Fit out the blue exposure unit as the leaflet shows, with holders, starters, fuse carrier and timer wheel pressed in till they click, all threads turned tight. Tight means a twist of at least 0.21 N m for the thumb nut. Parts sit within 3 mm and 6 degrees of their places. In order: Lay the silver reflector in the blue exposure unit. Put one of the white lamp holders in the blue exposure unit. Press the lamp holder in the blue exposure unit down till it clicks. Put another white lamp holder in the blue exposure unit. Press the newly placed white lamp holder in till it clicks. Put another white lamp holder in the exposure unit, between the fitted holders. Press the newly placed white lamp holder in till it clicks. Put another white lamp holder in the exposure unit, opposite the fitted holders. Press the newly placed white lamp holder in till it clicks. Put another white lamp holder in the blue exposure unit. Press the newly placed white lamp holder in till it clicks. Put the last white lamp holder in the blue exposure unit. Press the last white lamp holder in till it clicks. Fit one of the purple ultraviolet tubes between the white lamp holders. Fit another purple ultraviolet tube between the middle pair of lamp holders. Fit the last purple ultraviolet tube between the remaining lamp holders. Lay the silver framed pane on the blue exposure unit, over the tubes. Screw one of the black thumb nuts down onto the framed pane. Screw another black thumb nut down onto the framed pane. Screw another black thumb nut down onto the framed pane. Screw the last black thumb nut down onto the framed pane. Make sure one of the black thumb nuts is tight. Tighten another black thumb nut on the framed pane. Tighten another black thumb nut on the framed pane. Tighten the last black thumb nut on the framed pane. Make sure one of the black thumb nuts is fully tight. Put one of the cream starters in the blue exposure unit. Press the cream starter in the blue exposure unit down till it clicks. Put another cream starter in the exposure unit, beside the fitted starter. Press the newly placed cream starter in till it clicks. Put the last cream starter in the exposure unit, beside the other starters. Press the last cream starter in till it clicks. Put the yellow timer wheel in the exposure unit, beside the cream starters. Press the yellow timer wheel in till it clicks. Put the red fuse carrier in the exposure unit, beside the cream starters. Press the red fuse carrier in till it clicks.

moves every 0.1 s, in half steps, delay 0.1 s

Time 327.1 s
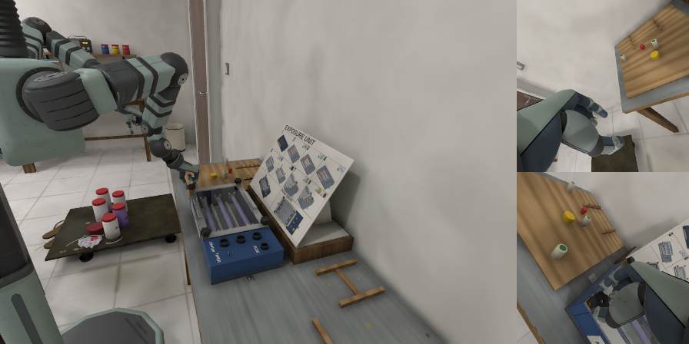C524 R437620481499600503584499554007t503524603i515551605m506537556r492534550e439513448 L372583532501600501438501422023t513485605i513436605m505463562r492466555e303490515

R511496485t508515496i501486494r500500499
Rt501503499i500498499m500500501r500499501
Rt500499500i500501500
Ri499501500
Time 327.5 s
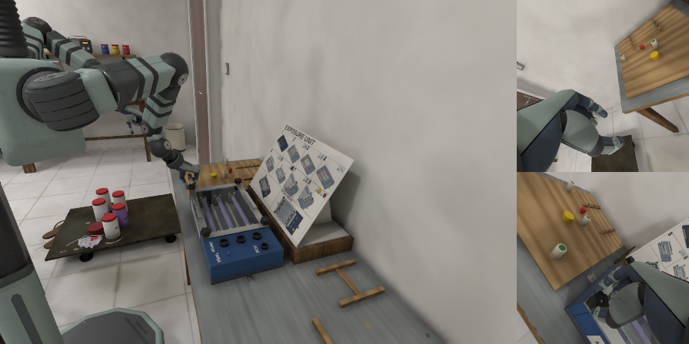C524 R437620481499600503584499554008t503523603i517551605m506537554r492534548e439513449 L372583532500600501438501422023t513485605i513436605m505463562r492466555e303490515

R509496488i499500500
Rt499500500
R499500496498500500500t500497500i500502500
Rt504492501i499508500m500500503r500500503
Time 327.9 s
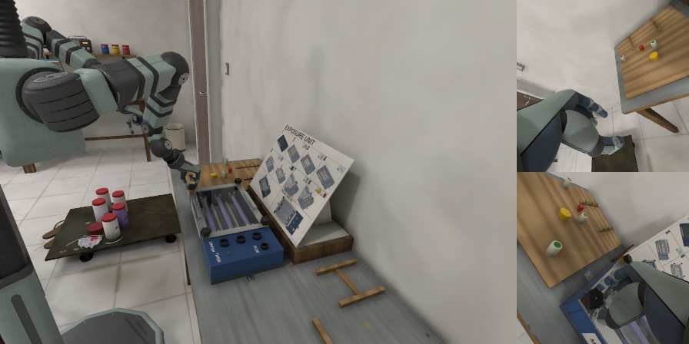C524 R439619479500600502585499553012t503521603i516555605m506537555r492534549e440513448 L373582531500600501437501422023t513485605i513436605m505463562r492466555e303490515

Rt507493501i498511500m500500505r500500504
Rt508495501i497509500r500500505
R501500498500488500500i498503500m500500504
R501500498500456500500r500500502
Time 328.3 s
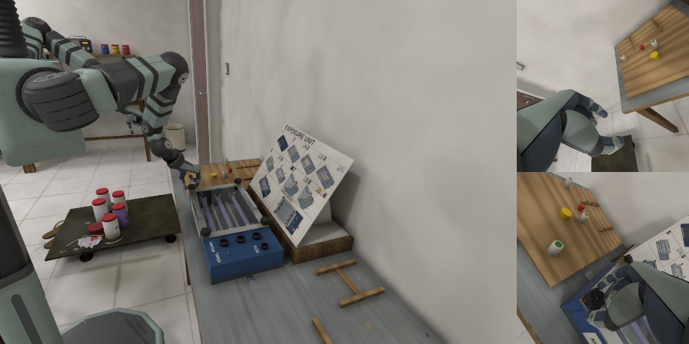C524 R439620479500600501584499554024t509514604i514564605m506537559r492534553e439513448 L372583531501600501438501422023t513485605i513436605m505463562r492466555e303491515

R501500498500428500500t502500500r500500501
R501500496500422500500
R499500496500424500500m500500501
R499498496500420502500
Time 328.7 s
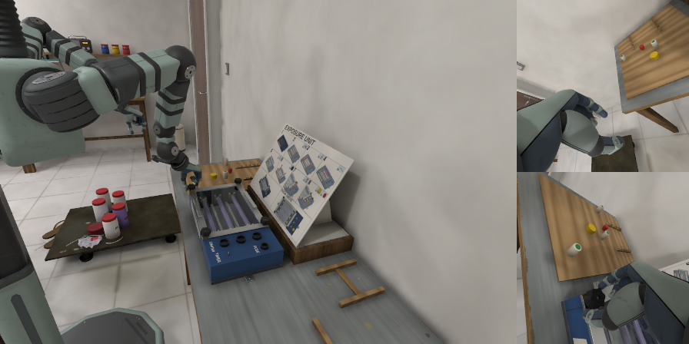C524 R439620479500600501553499585024t512514604i513564605m506537562r492534555e448508442 L372582531500600501438501422023t513485605i513436605m505463562r492466555e303491515

R498496499500416502500
R500494500502412501500
R502496500502410501500
R502498500502410501500
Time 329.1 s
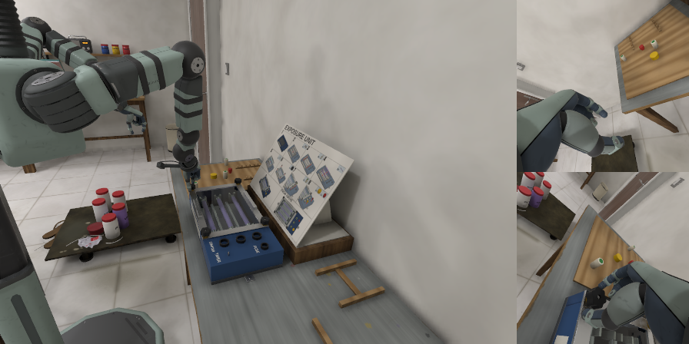C524 R439620479500600500494500600024t512514604i513564605m506537562r492534555e454506435 L372582531500600501438501422023t513485605i513436605m505463562r492466555e303491515

R501498498500410502500
R499498496500432500500
R499498496500470500500
hold
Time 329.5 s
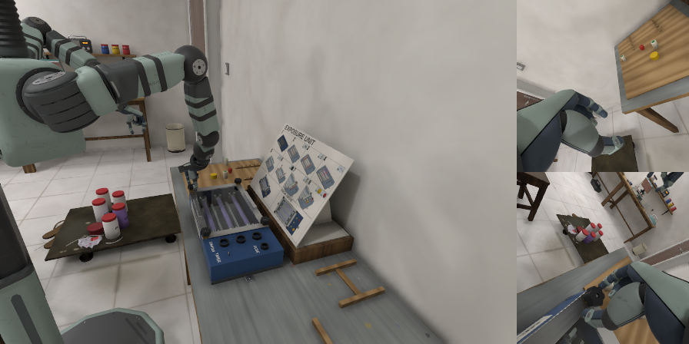C524 R439620479500600501437499577024t512514604i513564605m506537562r492534555e455509435 L372582531500600501438501422023t513485605i513436605m505463562r492466555e303491515

R500498498
hold
R500500498500518500500t501502500i500498500
R498500499500542500500t501509499i501491498m500500499r500500499
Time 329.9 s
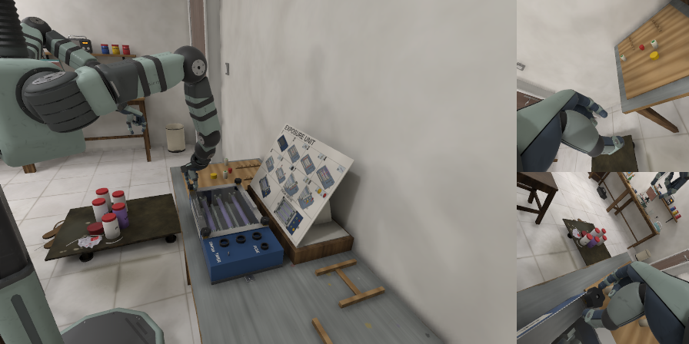C524 R439619479500600501434499575024t512514604i513564605m506537562r492534555e455509435 L372582531500600501438501422023t513485605i513436605m505463562r492466555e303491515

R497500497500556500500t500503500i500497500m499500500r500500501
R497500497500560500500t500499500i500501500
R500498498502544500500i499505501r500500501
R500498498502518500500
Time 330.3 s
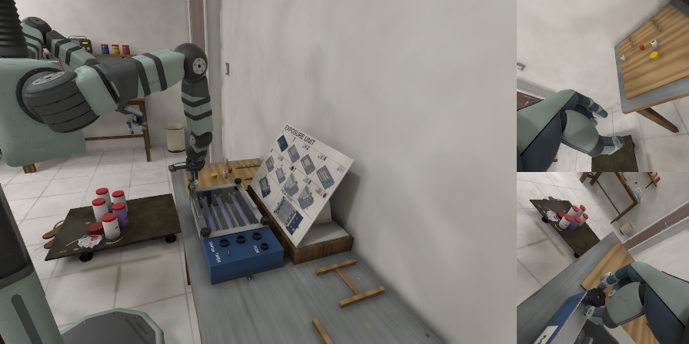C524 R439620479500600501468499595018t513518604i513560605m505537562r492534556e455507434 L372582531500600501438501422023t513485605i513436605m505463562r492466555e303491515

hold
R500500498500500500500
R500498498i500499500
R500498498t500504501i500496500
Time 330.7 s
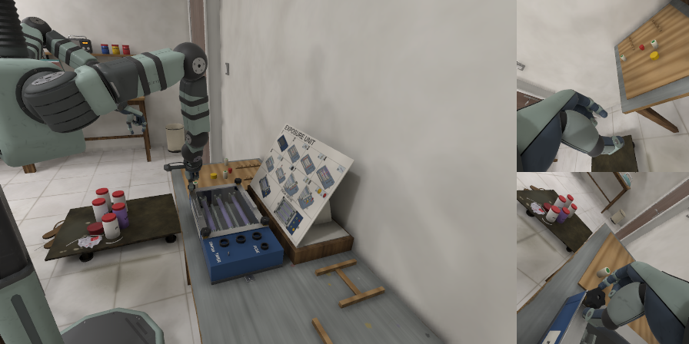C524 R439620479500600501475499597022t513515604i513563606m505537562r492534556e455507434 L372582531500600501438501422023t513485605i513436605m505463562r492466555e303491515

Ri500495500
Rt500505500i500495500
Rt500506500i500494500
Rt500506500i500494500
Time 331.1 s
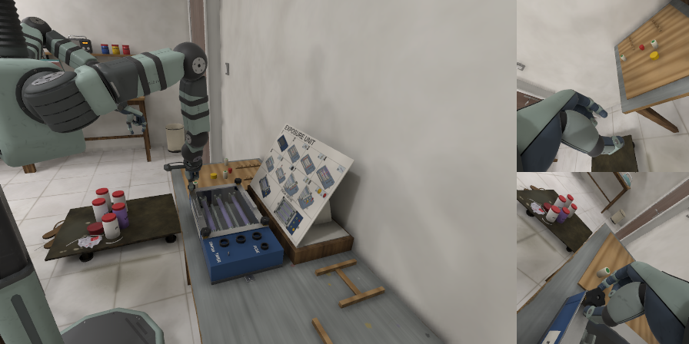C524 R439620479500600501475499597017t513519605i513559606m505537562r492534556e455507434 L372582531500600501438501422023t513485605i513436605m505463562r492466555e303491515

Ri500494500
Rt500505498i500494498
Rt501516495i502484494m501500498r500500498
Rt502525490i504475489m501500497
Rt503527489i505473488r500500497
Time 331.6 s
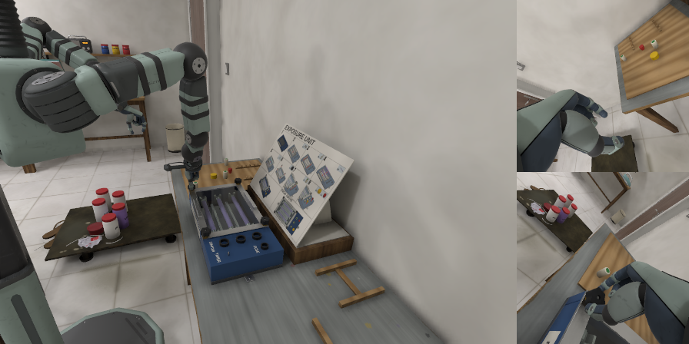C524 R439620479500600501475499597010t513523604i513555605m505537561r492534555e455507434 L372582531500600501438501422023t513485605i513436605m505463562r492466555e303491515

Rt503527489m500500497
Rm500500497r500500498
Rr500500498
Ri505473488m500500497r500500498
hold
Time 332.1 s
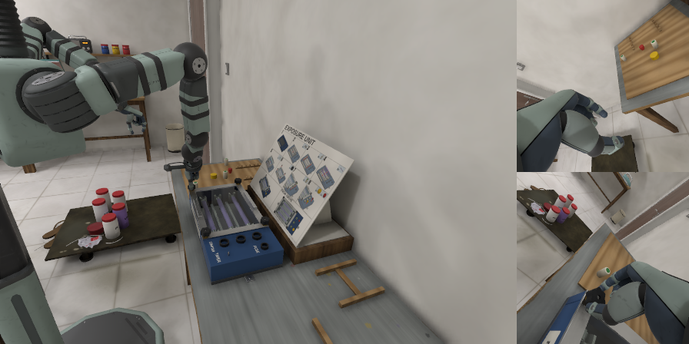C524 R439620479500600501475499597010t513524604i513555605m506537557r492534551e455507434 L372582531500600501438501422023t513485605i513436605m505463562r492466555e303491515

Rm500500498r500500498
R500498498500524500500m500500498r500500498
R500498498500562500500
R501498498500582500500m500501498r500501498e483496516
R504498499500582500500
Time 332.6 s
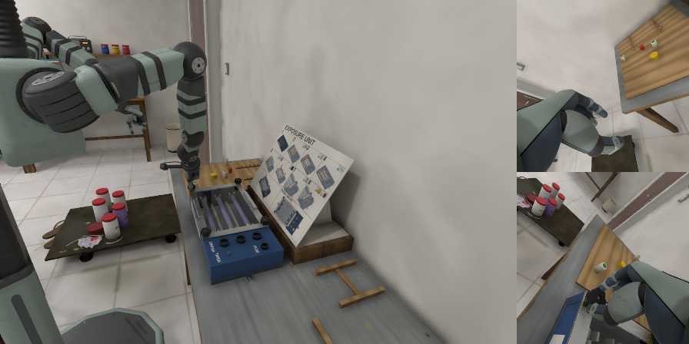C524 R438620479499600501497499600009t509524604i513555605m506537554r492534549e454506435 L372582531500600501438501422023t513485605i513436605m505463562r492466555e303491515

R505498497500578498500t511527489
R505498495500578498500
R507498494500576498500t519527490i503476489r500501499
R508496492500552498500t523527490
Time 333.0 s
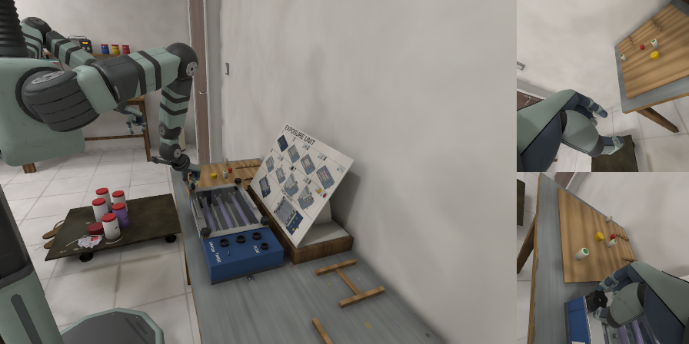C524 R438620480499600501553499585007t499525602i515552605m506538553r492535548e447508442 L372583532501600501438501422023t513485605i513436605m505463562r492466555e303490515

R508496490500522498500t527527490i502479490
R507496488t529528489
hold
Rt524526492i502482492
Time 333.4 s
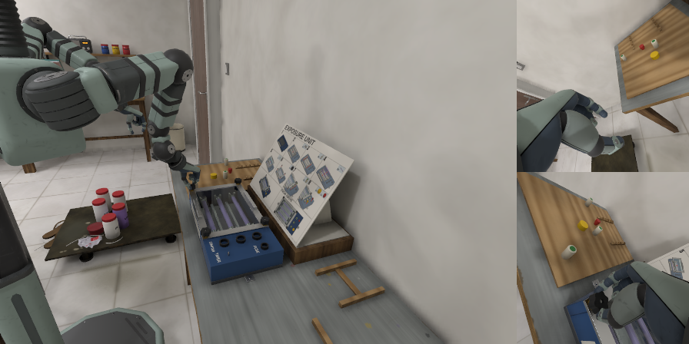C524 R438620481499600504570498571006t495525601i515550605m506538553r492536547e443511445 L372583532500600501438501422023t513485605i513436605m505463562r492466555e303490515

Rt512510499i500492497
R506494490t498499500i499500500
R501494498498504499500i493501500
Rt497497499i497500499
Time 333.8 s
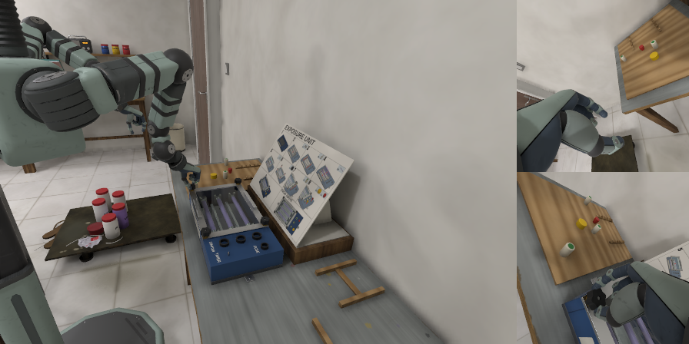C524 R438620480499600503571498571006t498526602i519552605m506538553r492536547e443511445 L372582531500600501437501422023t513485605i513436605m505463562r492466555e303490515

hold
Rt500497499i499501499
Rt504493501i499506500m500499502r500499502
Rt510491502i498511500m500499505r500499504
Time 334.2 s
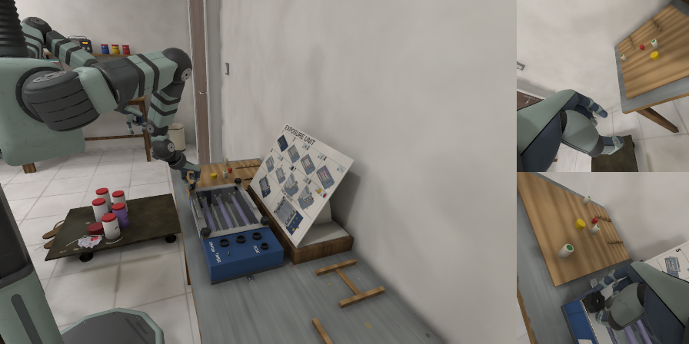C524 R439619480501600502572498570010t495523601i517554605m506538553r492536547e443510446 L372583532500600501438501422023t513485605i513436605m505463562r492466555e303490515

Rt513493503i497513500r500499504
Rt512496502i497507500m500500505r500499505
R500488498t508499501i498501500m500500505r500499505
R501472498t505500501
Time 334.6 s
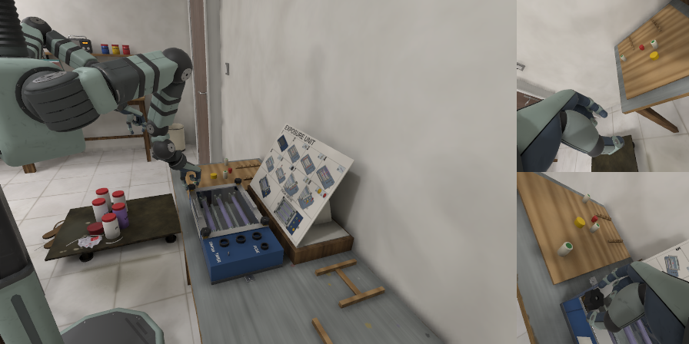C524 R439619479500600502572499569024t507514604i514566605m506537558r492534551e443510446 L372582531500600501438501422023t513485605i513436605m505463562r492466555e303490515

R514464507500492500500
R527464518500482500500
R540474530499474502500
R552486539498466500500m499500501
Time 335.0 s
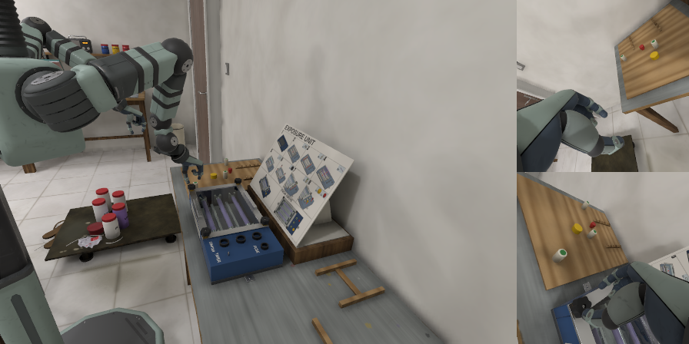C524 R442613482501600501567499574024t512514604i513565605m506537562r492534555e445503442 L372582531501600501438501422023t513485605i513436605m505463562r492466555e303490515

R557494542500462500500
R555496543502462500500
R553496543502464500500
R555496541500462500500
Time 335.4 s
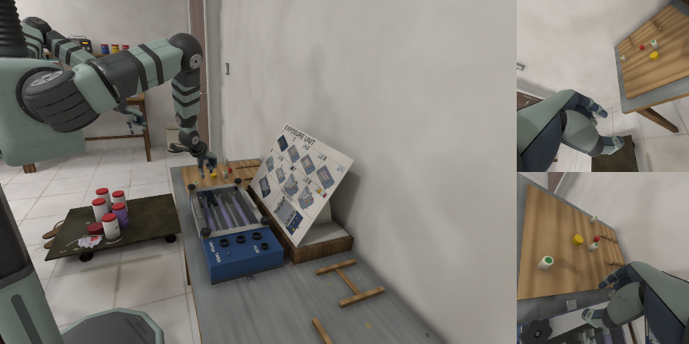C524 R453611491500600501545499589024t512514605i513564605m505537562r492534555e453502434 L372582531500600501438501422023t513485605i513436605m505463562r492466555e303490515

R555498541500462500500
R556500538500464500500
R559500532500464502500
R563500524502462501500
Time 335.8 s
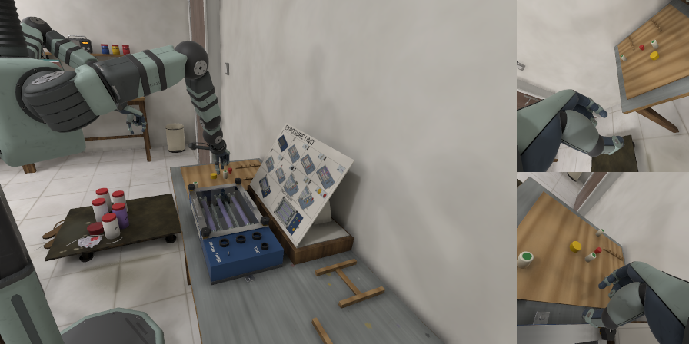C524 R466611501500600501518499598024t512514605i513564605m505537562r492534555e457507433 L372582531500600501438501422023t513485605i513436605m505463562r492466555e303490515

R564500500502462500500
R558502476500464500500
R550508460500466500500
R542514451500470500500
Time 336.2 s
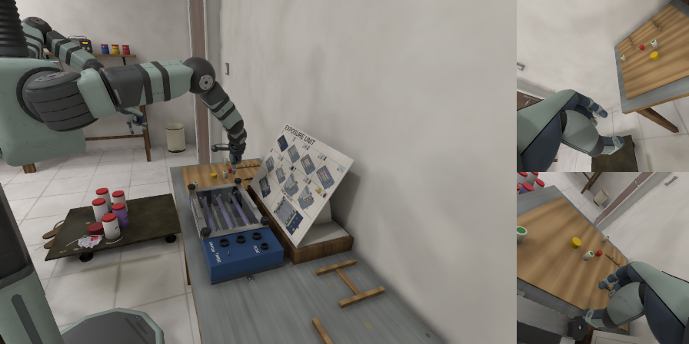C524 R480611502500600501489499599024t512514605i513564605m505537562r492534555e461516430 L372582531500600501438501422023t513485605i513436605m505463562r492466555e303490515

R525512466502480500500
R507504486
hold
hold
